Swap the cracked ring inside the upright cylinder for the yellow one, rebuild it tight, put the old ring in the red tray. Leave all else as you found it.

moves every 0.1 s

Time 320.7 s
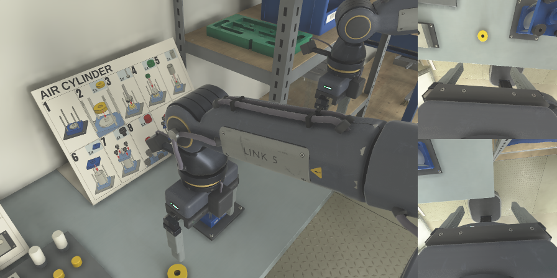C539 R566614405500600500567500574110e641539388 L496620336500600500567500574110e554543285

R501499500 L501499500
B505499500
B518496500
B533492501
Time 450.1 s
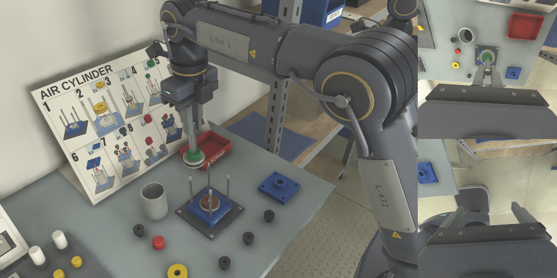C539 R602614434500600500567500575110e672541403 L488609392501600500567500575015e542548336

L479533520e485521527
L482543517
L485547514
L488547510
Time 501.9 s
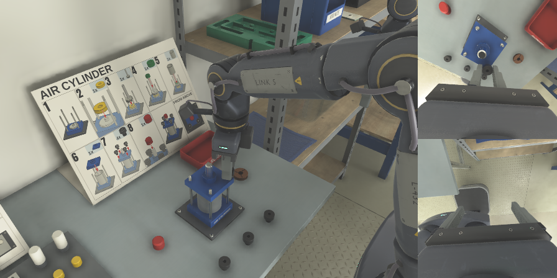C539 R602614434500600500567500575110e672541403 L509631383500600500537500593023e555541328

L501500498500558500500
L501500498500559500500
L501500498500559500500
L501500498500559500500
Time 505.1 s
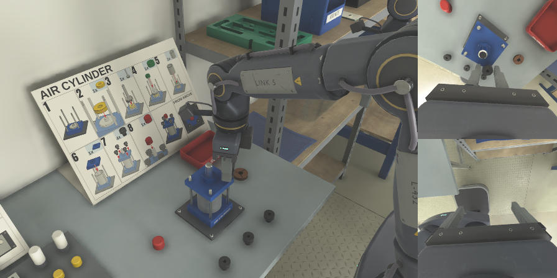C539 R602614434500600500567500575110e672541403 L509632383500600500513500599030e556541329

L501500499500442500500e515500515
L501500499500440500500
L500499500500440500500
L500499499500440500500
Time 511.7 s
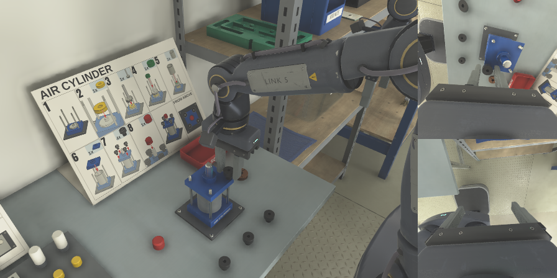C539 R602614434500600500567500575110e672541403 L509632383500600500413500549030e564541337

L500500499500454500470
L501499499500476500500
hold
hold
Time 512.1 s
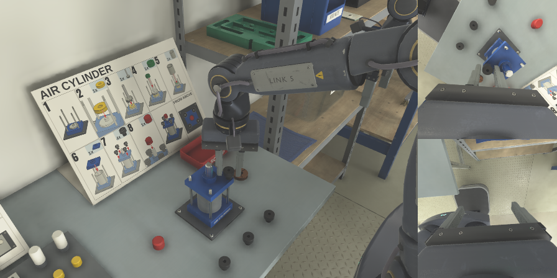C539 R602614434500600500567500575110e672541403 L509632383500600500400500509024e568542341

hold
hold
L500500499500513500500
L500500499500536500500
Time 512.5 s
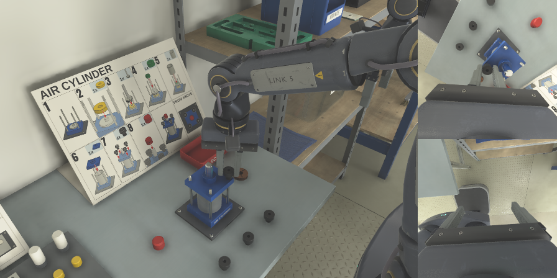C539 R602614434500600500567500575110e672541403 L509632383500600500401500515023e567542340

L500500499500553500500
L500500499500559500500
L500500499500560500500
L500500499500559500500
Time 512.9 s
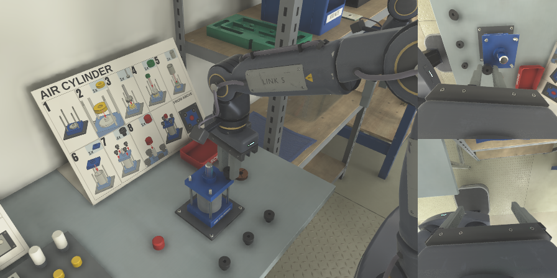C539 R602614434500600500567500575110e672541403 L509632383500600500443500582023e561541333

L500500499500560500500
L500500499500558500500
L500501499500558500500
L500501499500560500500e490501492
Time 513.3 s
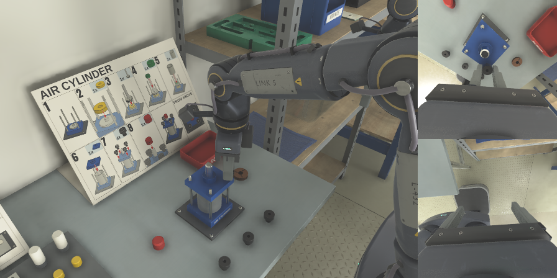C539 R602614434500600500567500575110e672541403 L509632383500600500525500597023e554541328

L500501499500560500500
L500501499500558500500
L500501499500558500500
L500501499500559500500
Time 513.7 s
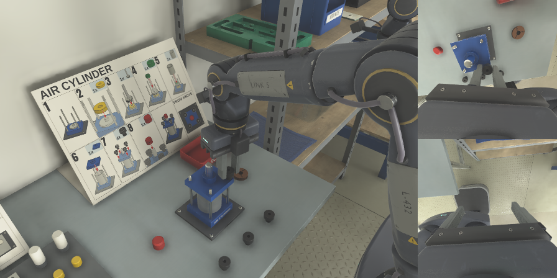C539 R602614434500600500567500575110e672541403 L509632383500600500591500542023e550541324

L500501499500559500500
L500501499500559501500
L501501499500559501500
L501501499500560501500
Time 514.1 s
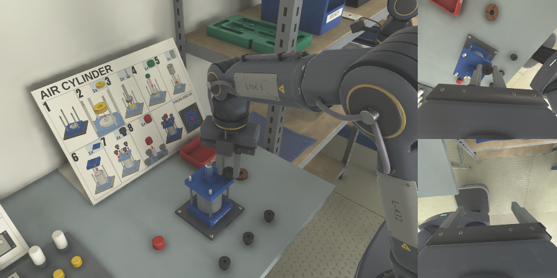C539 R602614434500600500567500575110e672541403 L509632383500600500591500460023e546543321

L501501499500560500500
L501501499500560500500e494502496
L501501499500559500500
L501501499500560500500
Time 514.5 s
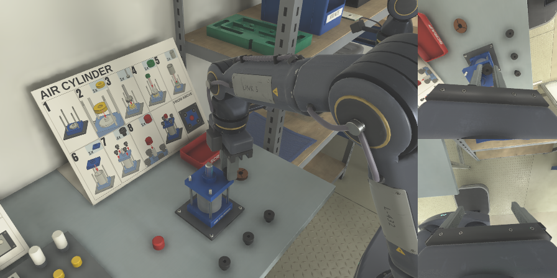C539 R602614434500600500567500575110e672541403 L509632383500600500528500404023e543544319

L501501499500547500500
L501501499500524500500
hold
hold
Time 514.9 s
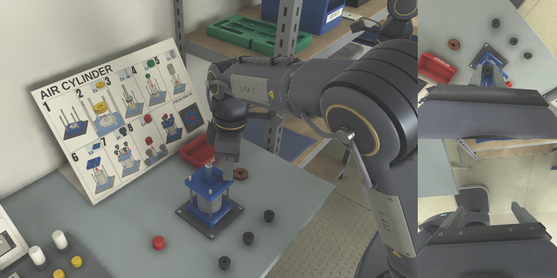C539 R602614434500600500567500575110e672541403 L509632383500600500485500401023e541544318

L501501499500499500515
L501501499500499500507
hold
hold
hold
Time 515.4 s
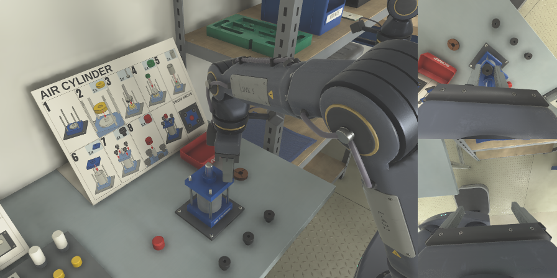C539 R602614434500600500567500575110e672541403 L509632383500600500486500401030e541544318

hold
L501499499500496500500
L501499499500476500500
L500499499500454500500
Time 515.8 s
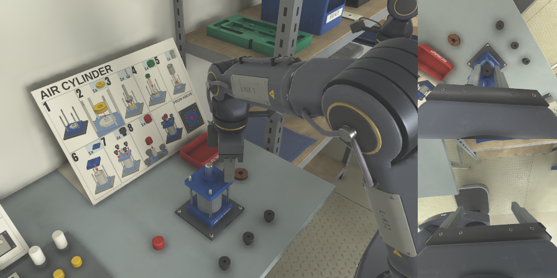C539 R602614434500600500567500575110e672541403 L509632383500600500509500400030e541544318

L500499499500442500500
L501499500500441500500
L501499500500441500500
L500500499500442500500
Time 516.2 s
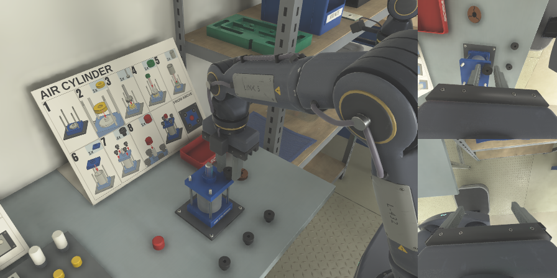C539 R602614434500600500567500575110e672541403 L509632383500600500581500441030e544543320

L500500499500441500500e511496508
L501500499500440500500
L501499500500440500500
L501499499500441500500
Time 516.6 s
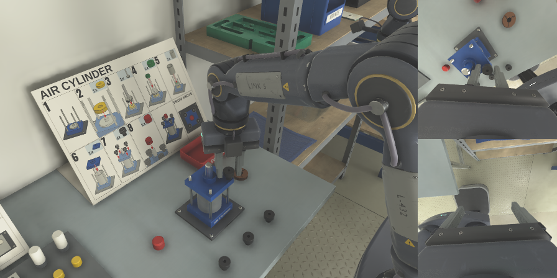C539 R602614434500600500567500575110e672541403 L509632383500600500597500525030e549542323

L500499499500441500500
L501500499500441500500
L500499500500440500500
L501499499500440500500
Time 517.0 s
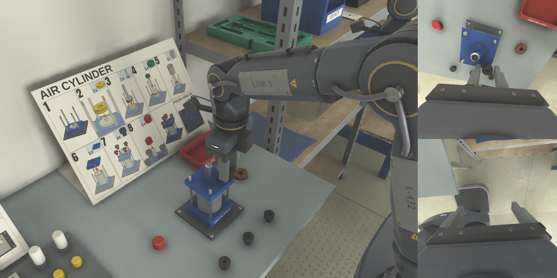C539 R602614434500600500567500575110e672541403 L509632383500600500544500590030e553541327

L501499499500441500500e514499512
L501500499501442500500
L500500500501442500500
L500500499500440500500
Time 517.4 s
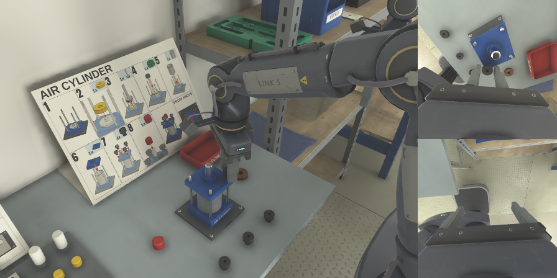C539 R602614434500600500567500575110e672541403 L509632383500600500460500592030e558541331

L500499499500441500500
L501499499500441500500
L501499499500440500500e518503519
L500499499500445500470
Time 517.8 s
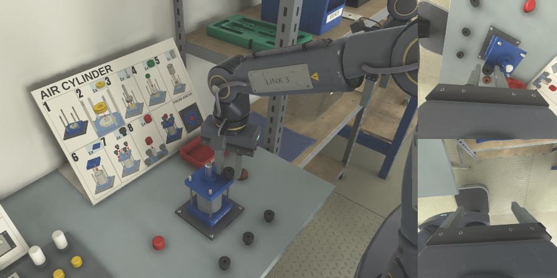C539 R602614434500600500567500575110e672541403 L509632383500600500404500529030e565541338

L500499499500466500500
L500500499500487500500
hold
hold
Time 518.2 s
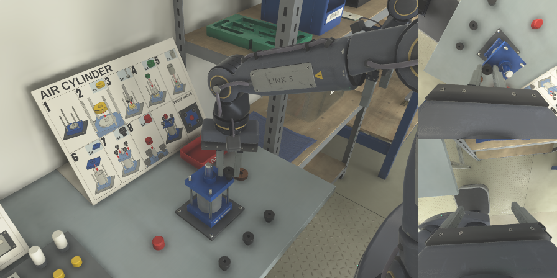C539 R602614434500600500567500575110e672541403 L509632383500600500400500509024e567542341

hold
L500500499500504500500
L500500499500524500500
L500500499500546500500
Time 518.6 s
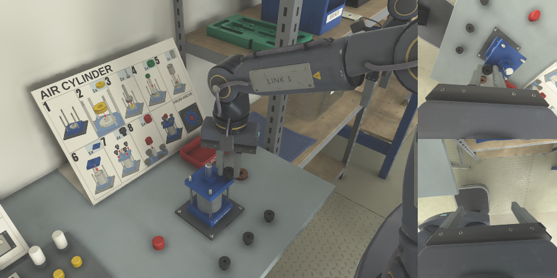C539 R602614434500600500567500575110e672541403 L509632383500600500405500532023e566542340

L500500499500558500500
L500500499500558500500
L500500499501559500500
L500500499500558500500
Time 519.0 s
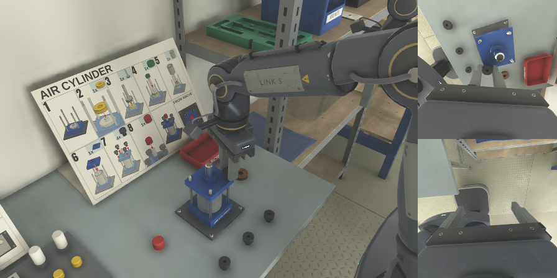C539 R602614434500600500567500575110e672541403 L509632383500600500463500593023e559541333

L500500499500558500500
L500500499500559500500
L500500499500559500500e490501491
L500500499500560500500
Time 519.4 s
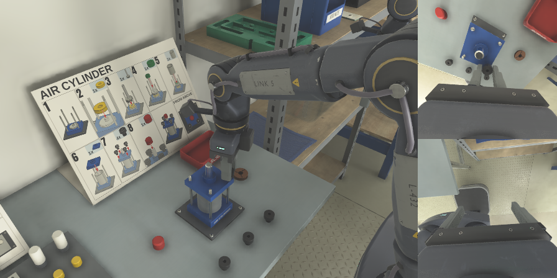C539 R602614434500600500567500575110e672541403 L509632383500600500546500589023e554541328

L500500499500559500500
L500500499500559500500
L500500499500559500500
L500500499500559500500
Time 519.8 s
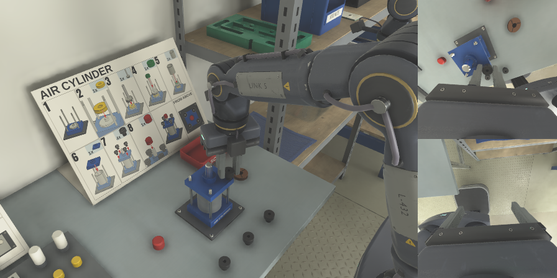C539 R602614434500600500567500575110e672541403 L509632383500600500598500522023e549542324

L500500499500558500500
L501500499500559500500
L501500499500559500500
L501500499500559500500
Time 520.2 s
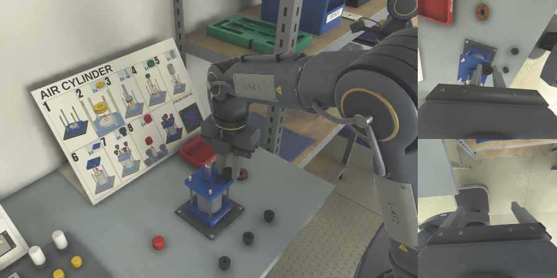C539 R602614434500600500567500575110e672541403 L509632383500600500581500441023e545543321

L501500499500560500500e494502495
L501500499500560500500
L501500499500558500500
L501500499501556500500
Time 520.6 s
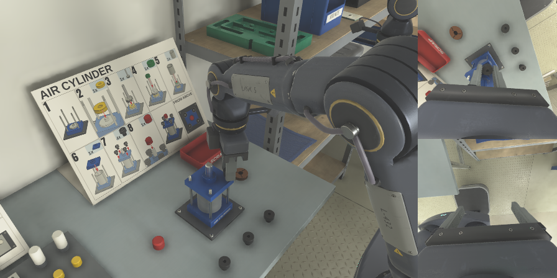C539 R602614434500600500567500575110e672541403 L509632383500600500507500400023e542544318

L501500499501536500500
L501500499500514500500
hold
hold
L501500499500500500515
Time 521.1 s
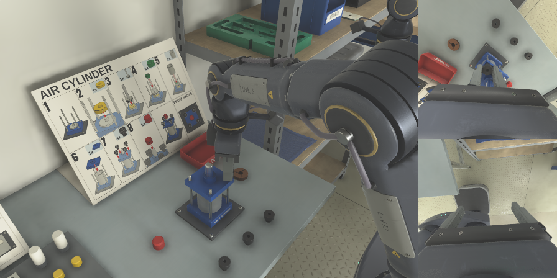C539 R602614434500600500567500575110e672541403 L509632383500600500485500401023e541544317

L501500499500500500507
hold
hold
hold
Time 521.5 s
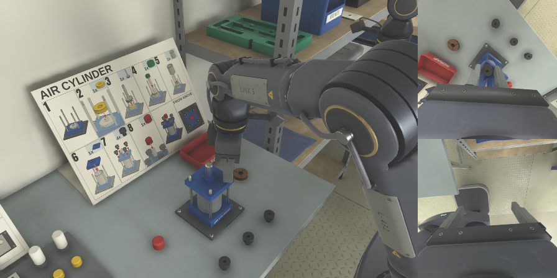C539 R602614434500600500567500575110e672541403 L509632383500600500485500401030e541544317

hold
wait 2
L500490499
L501480498500497500500
L504476493500487500500
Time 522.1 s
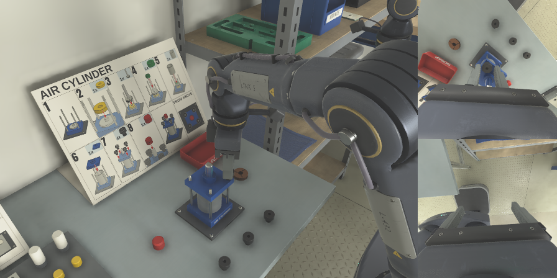C539 R602614434500600500567500575110e672541403 L509628383500600500487500401030e542544316

L506480487500474500506
L509492481500459500500
L512504477500447500500
L512514476500443500500
